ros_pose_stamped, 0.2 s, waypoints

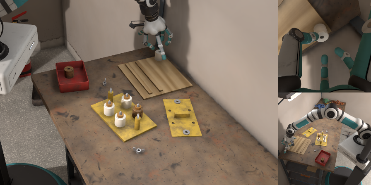R 624 495 93, 29 18 -94, 80 49 34, 52, tips 0 -34 147, 113 -37 129, 20 27 146, -20 28 147, -113 -37 129. Base. Camera 583 -946 948, -2 78 -62, 100 7 7
pose: {position: {x: 0.6240, y: 0.4949, z: 0.0933}, orientation: {x: 0.480, y: 0.860, z: 0.153, w: 0.083}}
gripper: {position: 0.0516}
thumb: {thumb_x: 0.0000, thumb_y: -0.0338, thumb_z: 0.1467}
index: {index_x: 0.1127, index_y: -0.0367, index_z: 0.1292}
middle: {middle_x: 0.0198, middle_y: 0.0270, middle_z: 0.1462}
ring: {ring_x: -0.0200, ring_y: 0.0276, ring_z: 0.1466}
little: {little_x: -0.1131, little_y: -0.0369, little_z: 0.1289}
base: {forward: 0.0000, left: 0.0000, turn_left: 0.000}

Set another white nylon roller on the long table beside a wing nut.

pose: {position: {x: 0.6250, y: 0.4952, z: 0.0889}, orientation: {x: 0.483, y: 0.858, z: 0.152, w: 0.082}}
gripper: {position: 0.0521}
thumb: {thumb_x: 0.0000, thumb_y: -0.0337, thumb_z: 0.1465}
index: {index_x: 0.1129, index_y: -0.0366, index_z: 0.1295}
middle: {middle_x: 0.0201, middle_y: 0.0275, middle_z: 0.1462}
ring: {ring_x: -0.0203, ring_y: 0.0276, ring_z: 0.1466}
little: {little_x: -0.1133, little_y: -0.0370, little_z: 0.1287}
base: {forward: -0.0004, left: -0.0004, turn_left: 0.000}
